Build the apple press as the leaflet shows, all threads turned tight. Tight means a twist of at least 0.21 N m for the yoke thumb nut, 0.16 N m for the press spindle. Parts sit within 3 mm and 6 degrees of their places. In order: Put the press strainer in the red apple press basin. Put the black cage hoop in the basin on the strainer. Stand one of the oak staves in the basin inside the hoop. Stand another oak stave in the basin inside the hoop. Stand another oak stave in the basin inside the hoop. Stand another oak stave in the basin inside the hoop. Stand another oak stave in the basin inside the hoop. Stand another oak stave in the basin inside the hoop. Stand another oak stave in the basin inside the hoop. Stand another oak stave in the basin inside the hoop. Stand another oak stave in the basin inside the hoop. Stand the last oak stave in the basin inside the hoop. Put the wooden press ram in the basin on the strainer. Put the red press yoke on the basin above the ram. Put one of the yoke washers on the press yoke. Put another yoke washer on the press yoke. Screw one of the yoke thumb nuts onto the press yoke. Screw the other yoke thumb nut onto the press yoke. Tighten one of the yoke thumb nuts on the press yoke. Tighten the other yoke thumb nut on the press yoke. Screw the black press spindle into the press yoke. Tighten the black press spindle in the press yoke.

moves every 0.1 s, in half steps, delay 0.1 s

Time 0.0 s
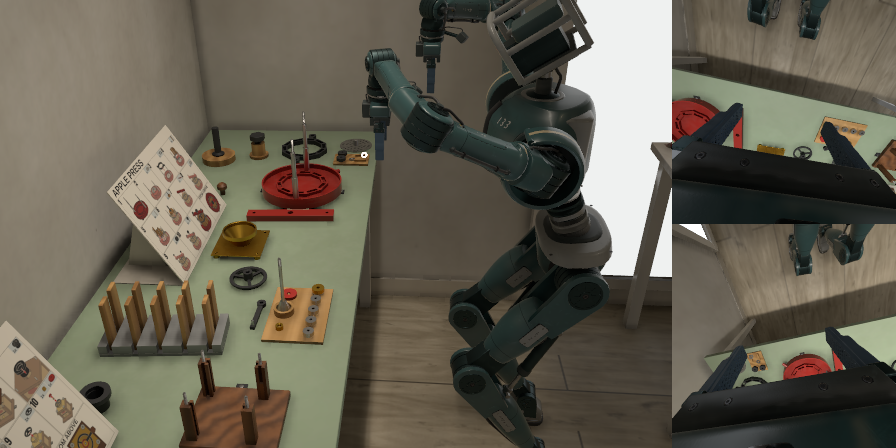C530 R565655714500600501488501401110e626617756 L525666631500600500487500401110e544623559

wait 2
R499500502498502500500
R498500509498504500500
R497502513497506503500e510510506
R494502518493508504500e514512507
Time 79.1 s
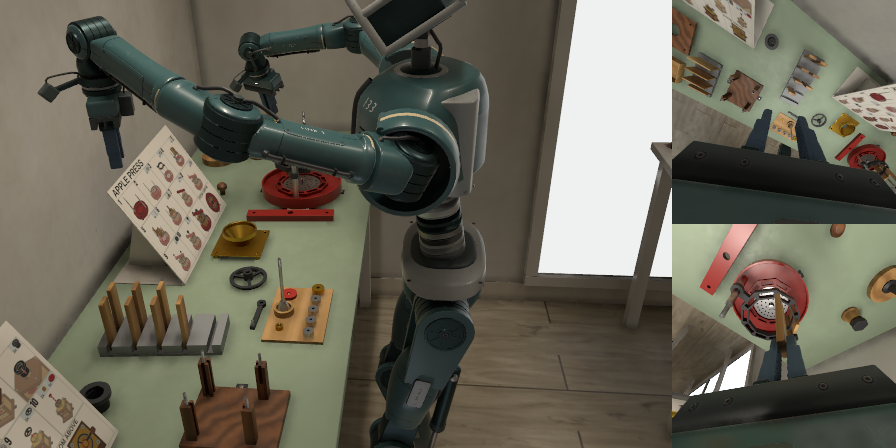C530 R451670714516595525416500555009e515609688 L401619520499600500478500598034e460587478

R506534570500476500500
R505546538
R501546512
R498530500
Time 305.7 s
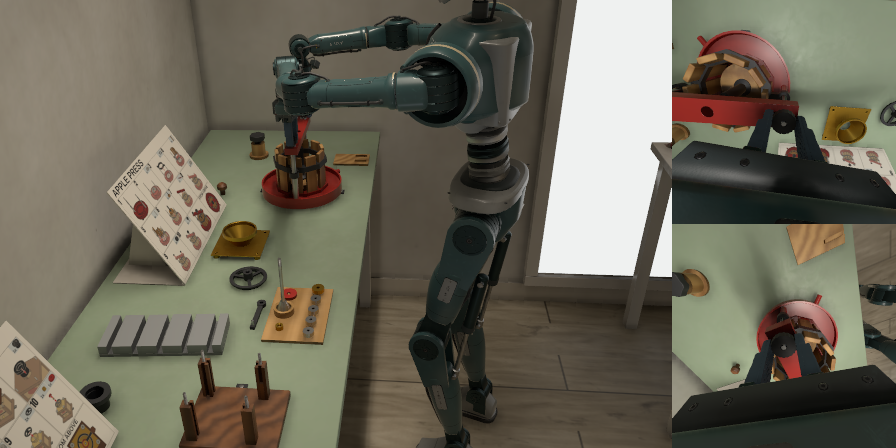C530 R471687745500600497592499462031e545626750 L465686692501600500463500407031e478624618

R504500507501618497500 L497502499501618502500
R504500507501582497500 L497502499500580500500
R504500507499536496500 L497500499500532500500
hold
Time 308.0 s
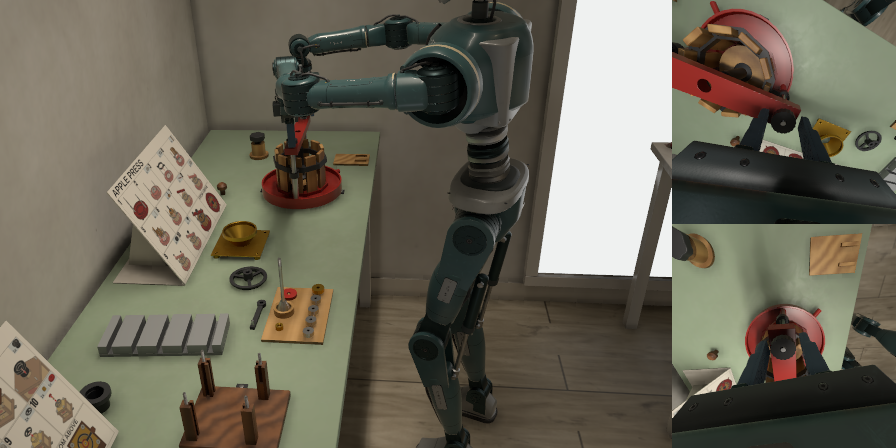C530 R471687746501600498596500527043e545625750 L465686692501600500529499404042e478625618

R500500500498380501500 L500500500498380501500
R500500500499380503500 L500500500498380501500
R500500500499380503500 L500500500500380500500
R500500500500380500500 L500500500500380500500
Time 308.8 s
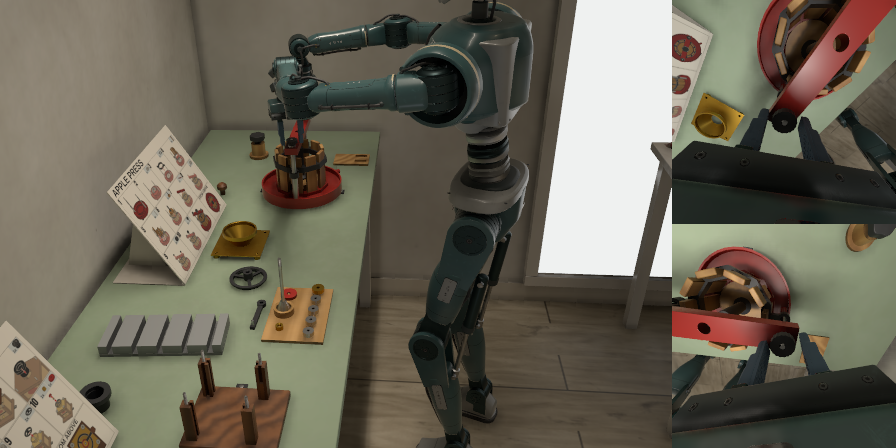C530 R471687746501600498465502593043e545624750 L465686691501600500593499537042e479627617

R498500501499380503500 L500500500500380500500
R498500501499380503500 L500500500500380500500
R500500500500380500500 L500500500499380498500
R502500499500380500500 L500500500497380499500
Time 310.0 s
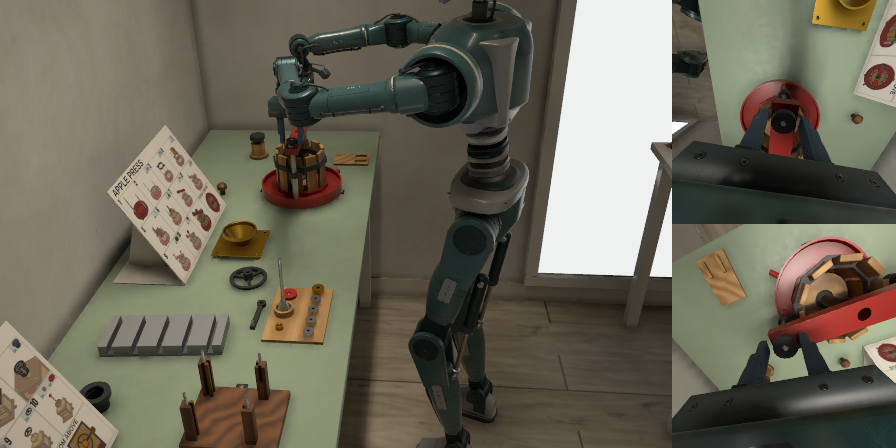C530 R471687746500600498480498402043e545624750 L465686692500600500402500518042e479631617

hold
R500500500500500500460 L500500500499500498460
R500500500500500500460 L500500500499500498460
R500500500500500500463 L500500500500500500460
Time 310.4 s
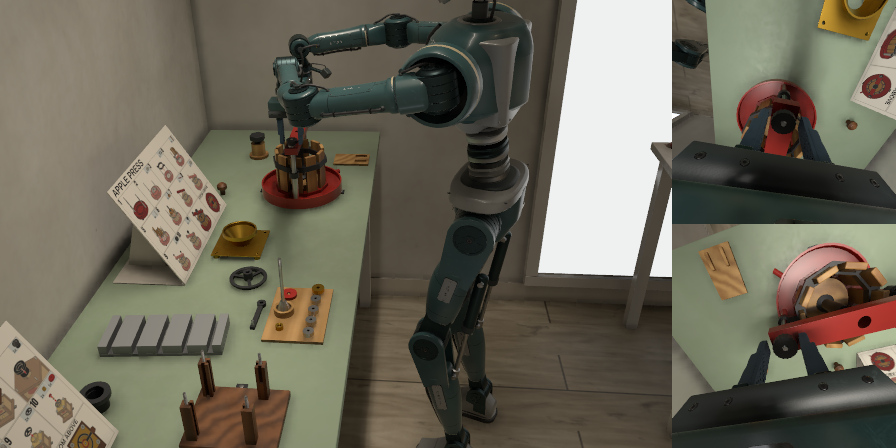C530 R471687746501600498484498401037e545624750 L465686691501600500401501514040e479631617

hold
hold
R499500503500532500500 L498500501500532500500
R499500503500578500500 L498500501501578502500
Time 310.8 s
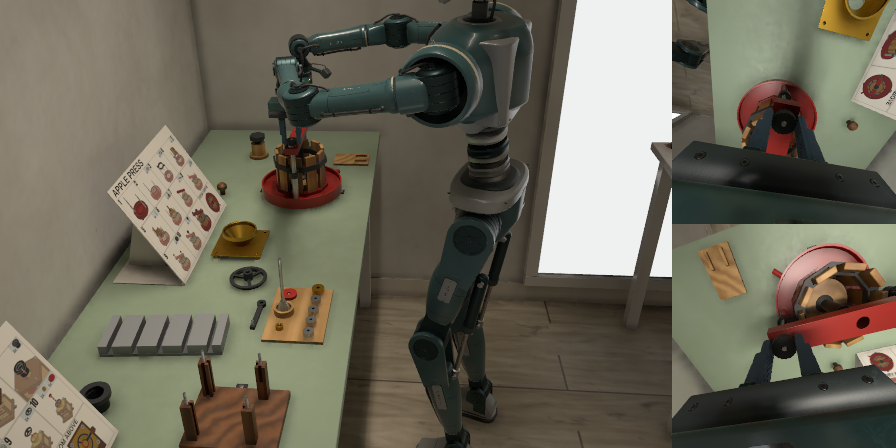C530 R471687745501600498485498401031e545624750 L465686691501600500401501514031e479631617

R499500503502610499500 L500500500501610502500
R499500503502620499500 L500500500500618500500
R501500504502622499500 L500500500500620500500
R501500504502622499500 L500500500500620500500
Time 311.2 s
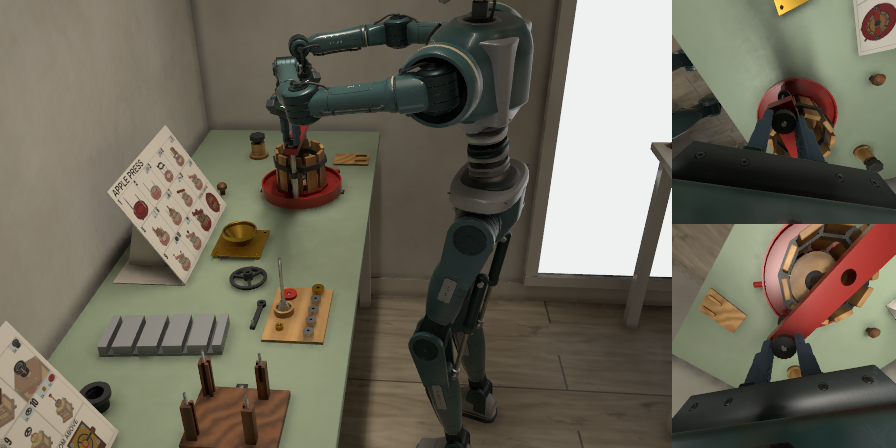C530 R471687745500600498425499434031e545624750 L465686692501600500433500574031e479630617

R501500504502622499500 L502500499500620500500
R502500503503622498500 L502500499500620500500
R503500505502622496500 L502500499500620500500
R503500505501622497500 L502500499502620499500
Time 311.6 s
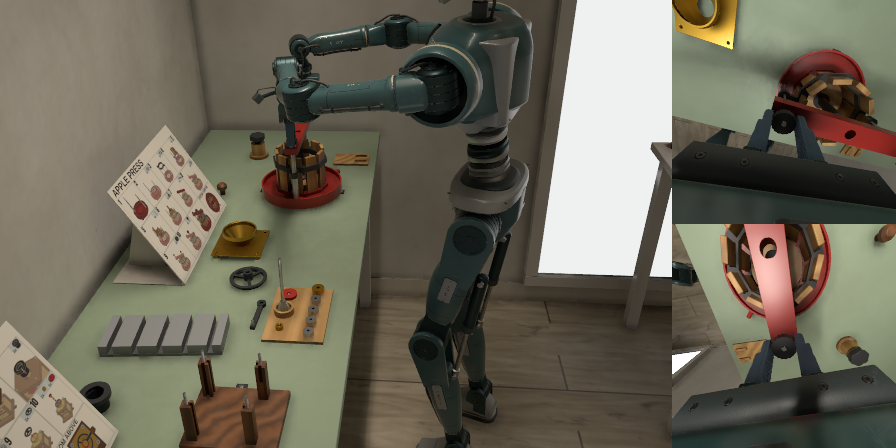C530 R471687745500600498401500516031e545625750 L465687692501600500515500599031e479628618

R503500505501622497500 L502500499502620499500
R503500505501622497500 L501500497502620499500
R504500502501622497500 L501500497500620500500
R504500502501622497500 L501500497500620500500
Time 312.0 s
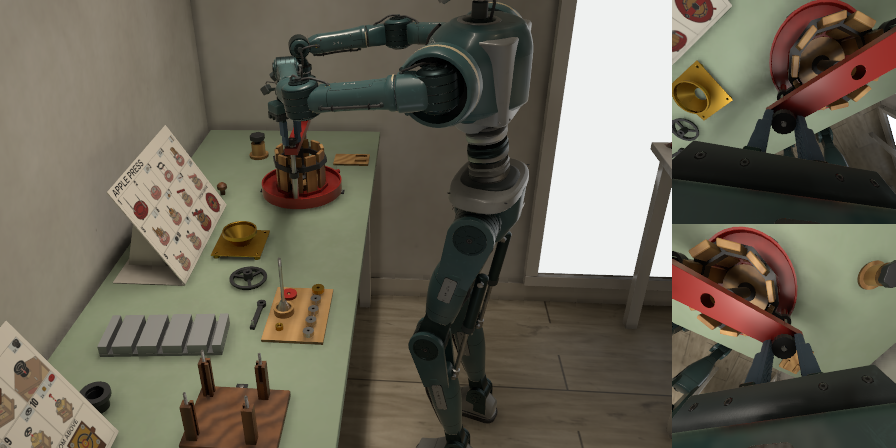C530 R471687745500600498450502586031e545625750 L465687692501600501586499551031e479627618

R504500502501622497500 L501500497500620500500
R504500502499622496500 L499500496500620500500
R504500502499622496500 L499500496500620500500
R504500502501622497500 L499500496500620500500
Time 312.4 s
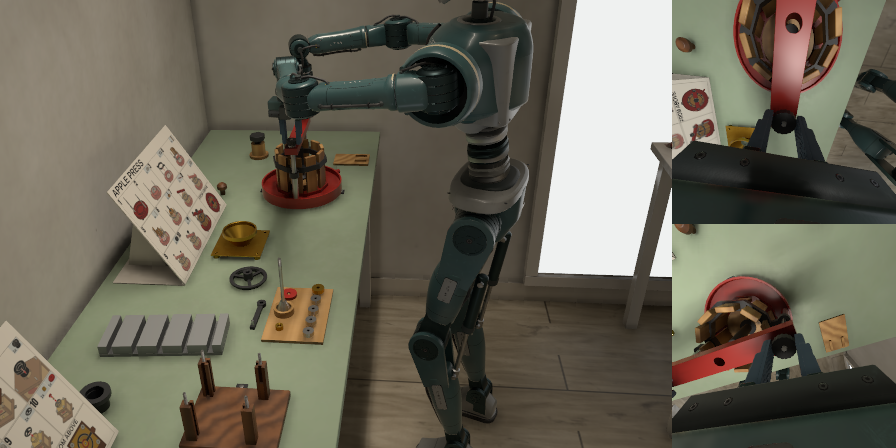C530 R471687745500600498535502594031e545625750 L465687692501600500594499466031e479626618

R504500502501622497500 L498500497500620500500
R504500502501622497500 L498500497500620500500
R503500501501622497500 L498500497500620500500
R503500501502622496500 L498500497501620502500
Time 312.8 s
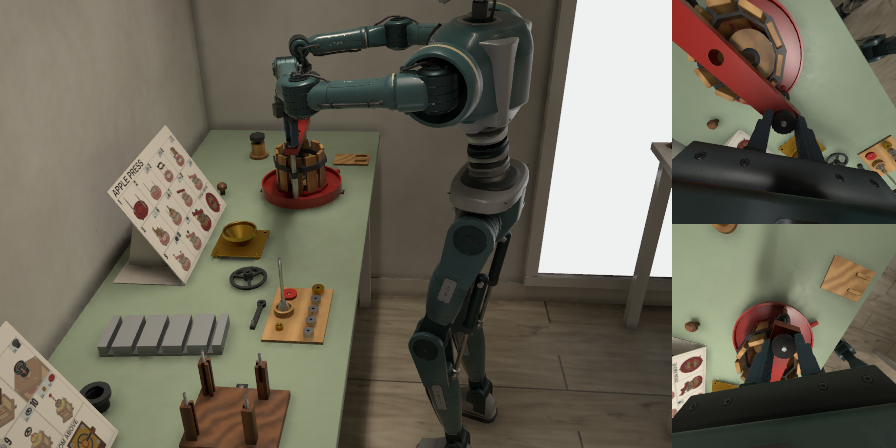C530 R471687746500600497598501521031e545626750 L465687692502600500522499402031e479625618

R503500501502620496500 L496500498501620502500
R503500501501620497500 L497500499500620500500
R503500501501620497500 L497500499500620500500
R501500502501620497500e499494498 L497500499501620502500
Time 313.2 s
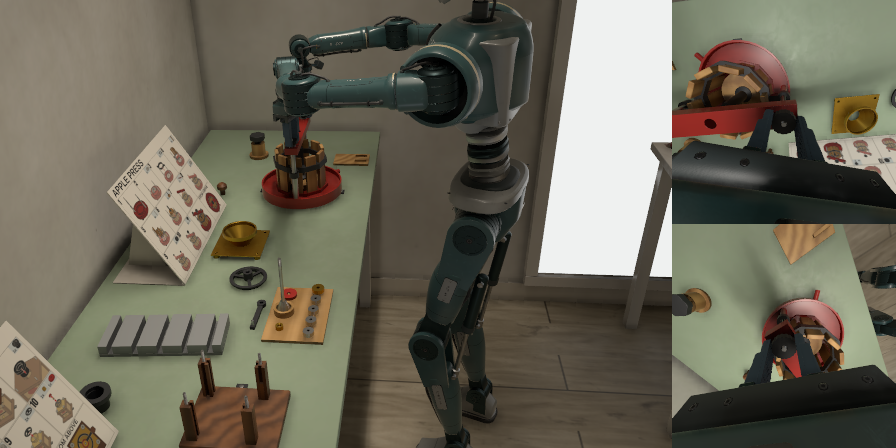C530 R471687745500600498578499437031e545626750 L465687692501600499439500421031e478624618

R500500500499590498500 L497500499501590502500
R501500502499542498500 L497500499500542500500
hold
hold
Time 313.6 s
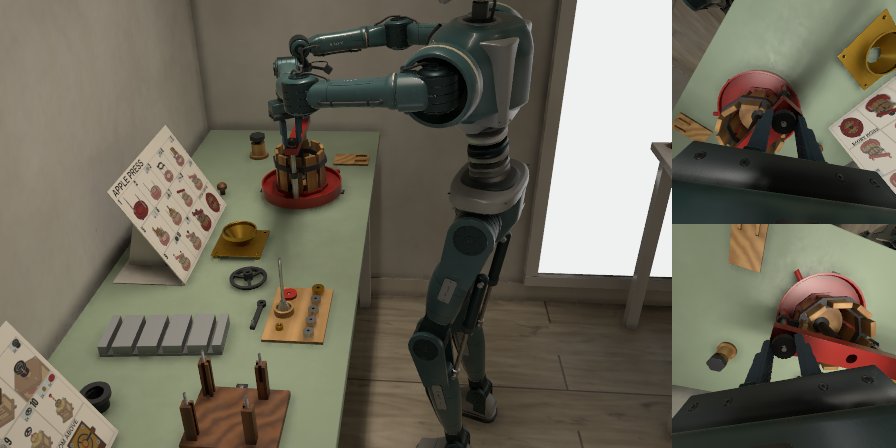C530 R471687745500600498537499407031e545626750 L465687691501600500408500462031e478624618

R501500502499500498512 L498500501500500500511
hold
hold
hold
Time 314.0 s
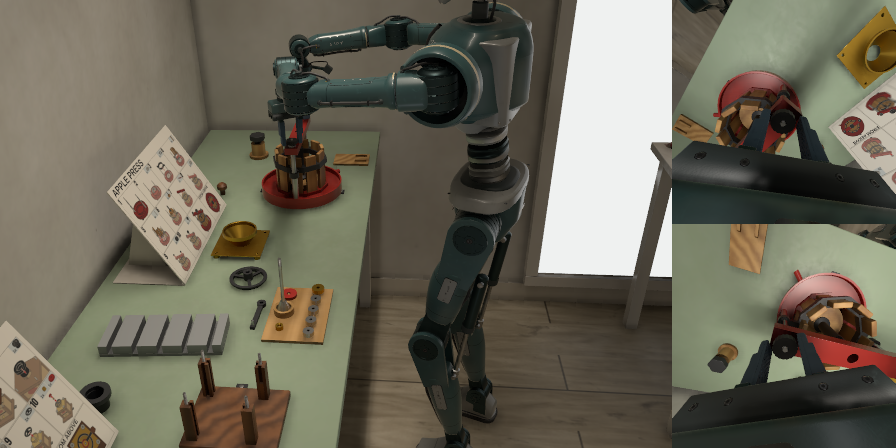C530 R471687746500600498537498407042e545626750 L465687692500600500407500463042e478624618

L502500499500498500500
R499500498500470500500 L502500499500468500500
R500500500498424501500 L500502500500422500500
R500500500498392501500 L500502500500392500500
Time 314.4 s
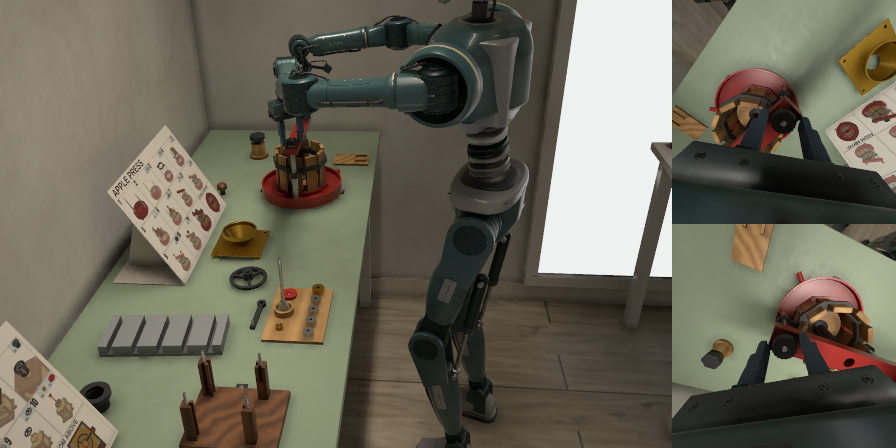C530 R471687746501600498551498414043e545626750 L465687692501600500415500447042e478624618

R500500500499382503500 L500500500500384500500
R500500500499382503500 L500498500500382500500
R500500500500382500500 L500500500500382500500
R500500500500382500500 L500500500500382500500
